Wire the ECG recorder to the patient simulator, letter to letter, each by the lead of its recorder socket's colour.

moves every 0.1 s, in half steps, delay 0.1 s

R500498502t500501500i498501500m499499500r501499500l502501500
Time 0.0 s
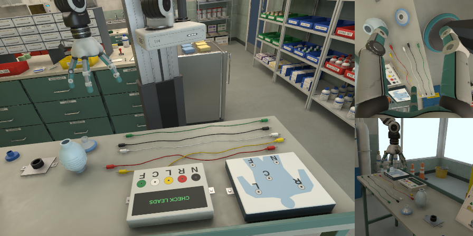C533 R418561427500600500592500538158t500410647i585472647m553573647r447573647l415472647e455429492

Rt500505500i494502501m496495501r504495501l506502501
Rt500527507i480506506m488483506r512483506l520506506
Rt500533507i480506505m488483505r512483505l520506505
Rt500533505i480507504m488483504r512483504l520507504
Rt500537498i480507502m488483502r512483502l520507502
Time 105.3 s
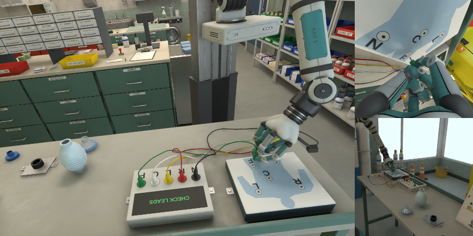C533 R551614369437577486423436496023t500532591i514499644m497489625r508486607l491500642e579482434

R491514503495496495500
R493518503
R498516502498498500500
R500516502
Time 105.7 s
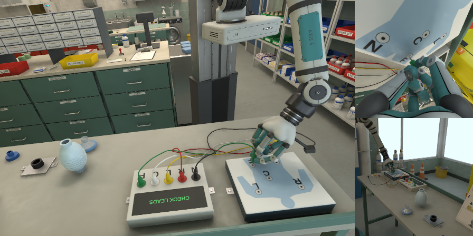C533 R550617369439578483422438496023t500532590i514499644m497489625r508487607l491500642e578483434

R500514502
R500510502
hold
hold
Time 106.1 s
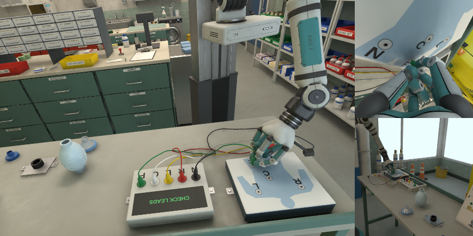C533 R551620369439577483422437496023t500532591i514500644m497489625r508486607l491502642e578485433

hold
R497506504
R499512504
R499514504
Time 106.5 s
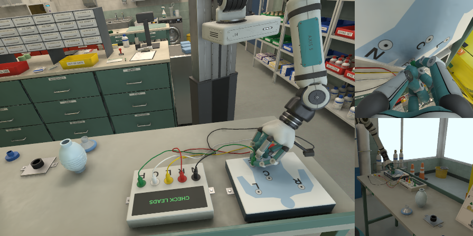C533 R551620369439577483422437496023t500532590i514501644m497489625r508487607l491502641e578486433

R499516504
R497516504
R497516506
hold
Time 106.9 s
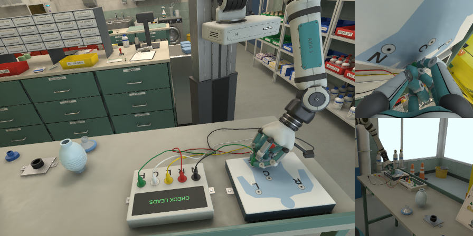C533 R551622369439577482422437496023t500532591i514504643m497489625r508486607l491505640e579488433

R497510504
hold
hold
R495500503
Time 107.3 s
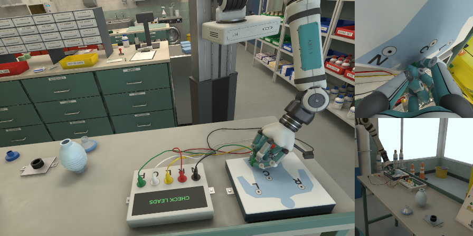C533 R551623369439577482422437496023t500532590i514504642m497489625r508487607l491506640e579488433

R494494501
R494494501
hold
hold
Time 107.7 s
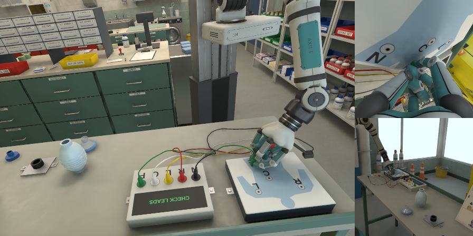C533 R551622369439577483422437496023t500532591i514501643m497489625r508486607l491503641e578487433

hold
Ri508497500l492497500
hold
Ri508498500l492498500
Ri508498499l492498500
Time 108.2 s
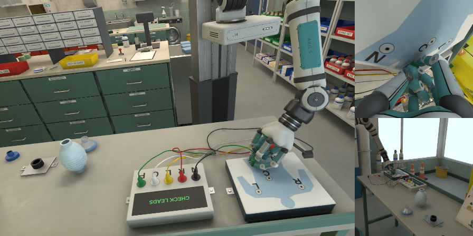C533 R551622369439577483422437496023t500532590i520498643m497489625r508487607l485500641e578487433

Ri505499499l491498501
Ri502499500l494498501
Rl497499501
Ri499500500
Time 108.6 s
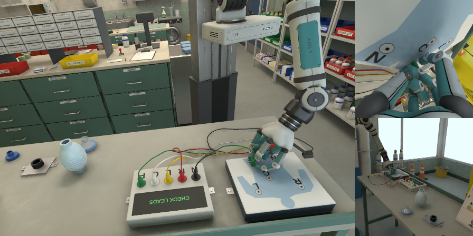C533 R551622369439577483422437496023t500532591i524497643m497489625r508486607l477498642e578487433

Ri498499501l501499502
Ri497498503l503497503
Ri495498502l504497502
Ri497498502l507495502
R500498502500500498500l508493501
R502488500502502488500l508492501
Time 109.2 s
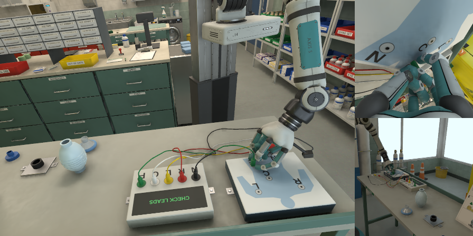C533 R551622369439577483422437496023t500532590i520495645m497489625r508487607l483497644e578486433

R506476501502504478500l502490502
R511464506503506470500l495494503
R514458511504506466500l493502502
R520458515504506464500i499500501l494505501
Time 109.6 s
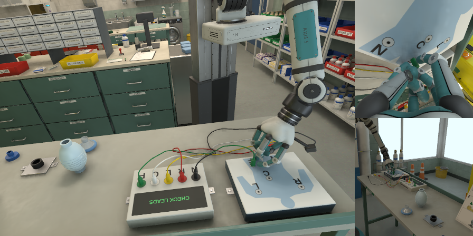C533 R553618369450585486414449497023t500532591i520494646m497489625r508486607l486488646e575479435

R525464522504506464500l497505500
R527470531504504464500
R526478539504504462500
R525486543504506462500l500501500
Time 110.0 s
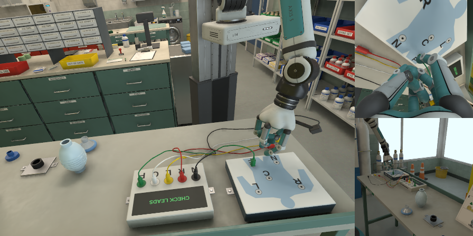C533 R560610375477597490403476499023t500532590i520494647m497489625r508487607l481493647e568465441

R523492544504506462500i500499500
R521498546504504464500
R519504546502504466500
R519506546502504466500
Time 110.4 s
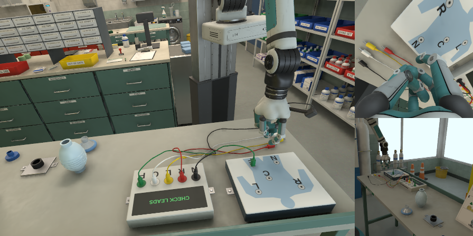C533 R565609383499600492400500502023t500532591i520494647m497489625r508486607l481494647e564460443

R517508545502504466500
R519512546502502466500
R521514546502502464500
R523516546502502462500
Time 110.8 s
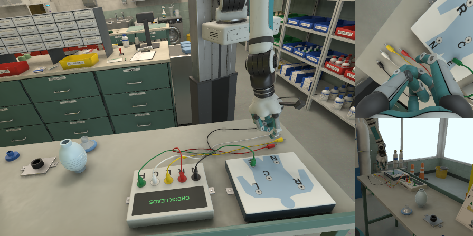C533 R570611394527596493404527505023t500532590i520493647m497489625r508487607l481494647e556460443

R521518544500504462500
R521524542500504464500
R522530540498502463500
R521534534498502463500
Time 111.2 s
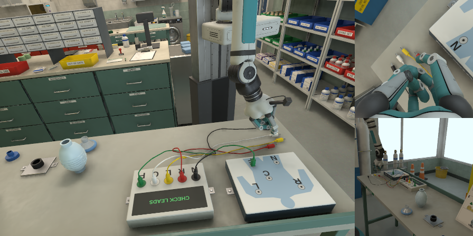C533 R575615402549587493413549508023t500532590i520493647m497489625r508486607l481494647e550465441

R516536523498502463500
R510532512498502465500
R507526505497502471500
R504516503499502480500
